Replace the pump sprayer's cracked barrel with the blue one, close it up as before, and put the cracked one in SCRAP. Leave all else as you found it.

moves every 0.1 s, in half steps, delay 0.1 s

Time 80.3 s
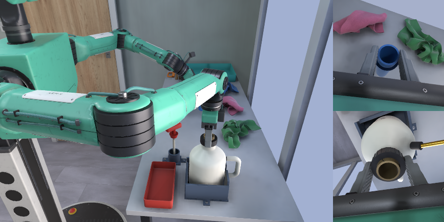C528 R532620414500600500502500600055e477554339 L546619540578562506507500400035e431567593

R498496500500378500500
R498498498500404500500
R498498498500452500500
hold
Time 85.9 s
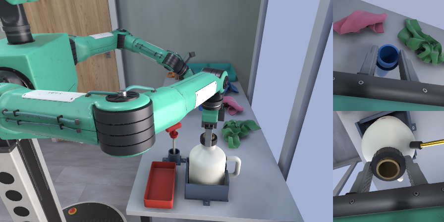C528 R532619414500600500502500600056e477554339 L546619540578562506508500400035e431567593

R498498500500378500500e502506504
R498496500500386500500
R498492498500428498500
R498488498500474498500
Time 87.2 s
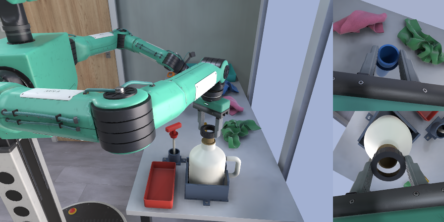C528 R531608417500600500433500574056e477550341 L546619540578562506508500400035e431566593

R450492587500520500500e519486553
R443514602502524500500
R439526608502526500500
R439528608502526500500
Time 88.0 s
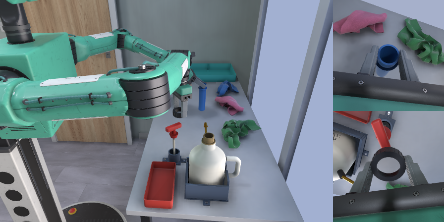C528 R509616458500600500461500592056e485551366 L546619540578562506508500400035e431566593

R441532604502526500500
R443544598502524500500
R452570579500520500500
R464594561500514500500
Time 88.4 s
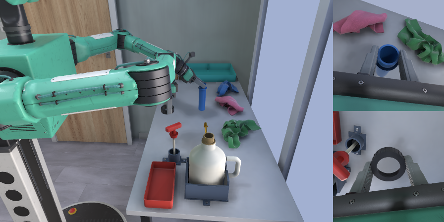C528 R496627482500600499481500598056e485556391 L546619540578562506508500400035e431567593

R477610539502510500500
R485618522
R490622510502502500500
R494618504
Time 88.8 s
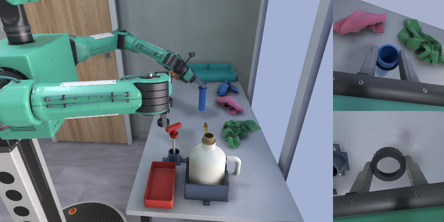C528 R492653489500600500485500599056e484571399 L546619540578562506508500400035e431567593

R498594500
R498564498
R498538498
R498522498
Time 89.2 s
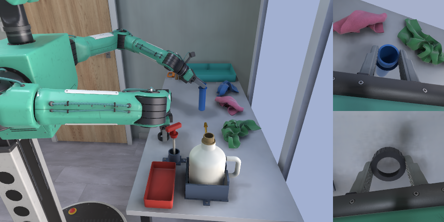C528 R492668489500600500485500599056e482581402 L546619540578562506508500400035e431567593

R498510498
hold
hold
hold
R498496498500500500519
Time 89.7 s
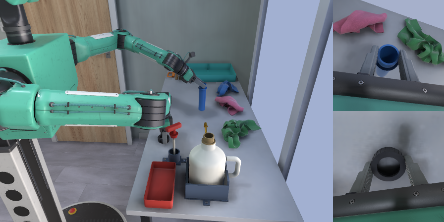C528 R492670489500600500485500599056e482582402 L546619540578562506508500400035e431567593

hold
hold
hold
R498480498
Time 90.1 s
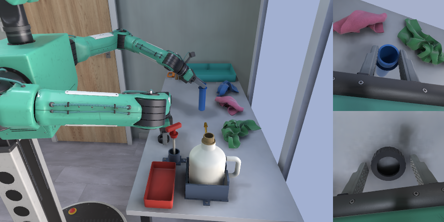C528 R492670489500600500485500599075e482582402 L546619540578562506508500400035e431567593

R498446498
R500410496
R500384494500502498500
R506372484500504494500
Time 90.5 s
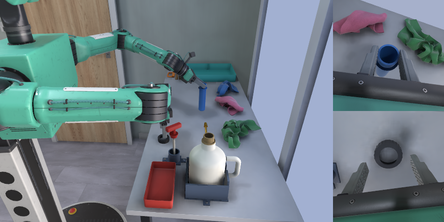C528 R492653489500600500486500599075e484572399 L546619540578562506507500400035e431567593

R511372468502506486500
R521382445503510478490
R530396423503516468500
R539414405501520458500
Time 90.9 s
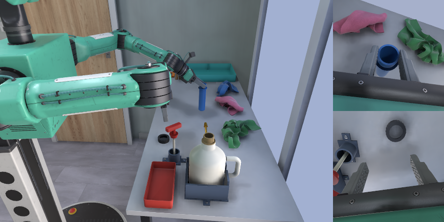C528 R497628478517599502493500600065e485553386 L546619540578562506507500400035e431567593

R547432391499522452500e490420418
R549444383499524448500e484426422
R551448379497526446500
R549450375493526446500
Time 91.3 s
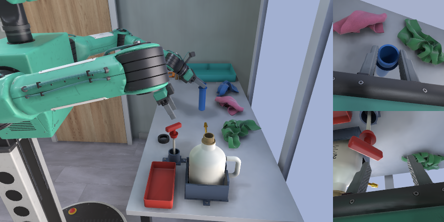C528 R508615454552585495511499599065e482537369 L546619540578562506507500400035e431567593

R549448375491526448500
R549448375489526448500
R551452373485526448500
R547472391485522456500
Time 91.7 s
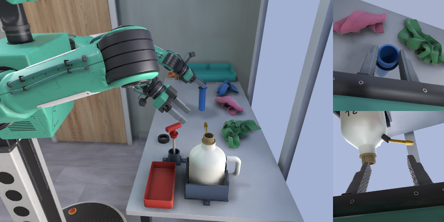C528 R519604427577559477529499596065e478529358 L546619540578562506507500400035e431567593

R544500425489514472500
R533514457494506486500
R516510482
hold
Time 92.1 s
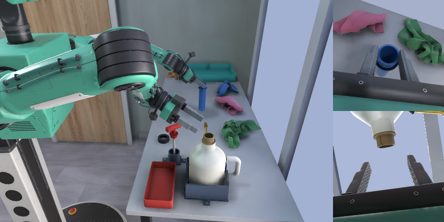C528 R526605417583547469535500594065e477530355 L546619540578562506508500400035e431567593

hold
hold
hold
R510518494500502500500
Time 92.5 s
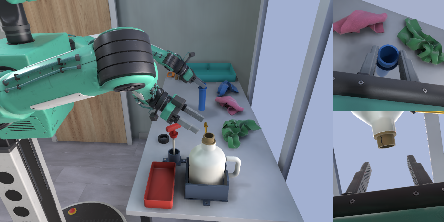C528 R526605417583547469535500594065e477530355 L546619540578562506508500400035e431567593

R522534489
R528540487
R526536487
R524526487
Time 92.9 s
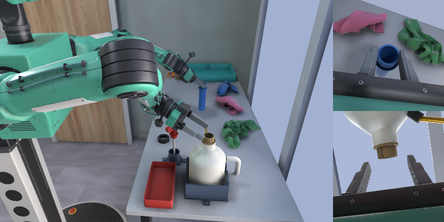C528 R531612415583547468536500593065e479534355 L546619540578562506508500400035e431567593

R520518487
R512508492
hold
hold
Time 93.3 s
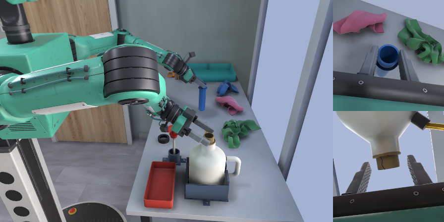C528 R535616413583547468536500593065e480537355 L546619540578562506507500400035e431567593

R496498500502500502460
R498498498502500502460
R498498498500500500471
hold
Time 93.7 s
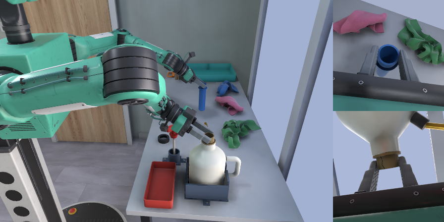C528 R535615413582547469536500593036e479537354 L546619540578562506508500400035e431567593

hold
hold
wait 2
R498466498 L497474474500504498500
R498430498 L495448448500510498500
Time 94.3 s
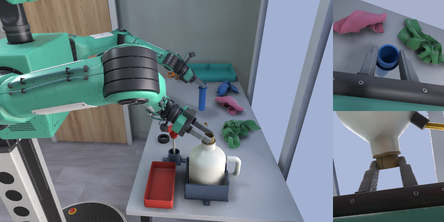C528 R535613414582547469536500593036e479536354 L546618538579562505506500400035e431566593

R498396496 L492424424500514500500
R498380494 L490414410500518502500
R498374496 L489408404500518500500
R496382496500502500500 L489408404500518500500
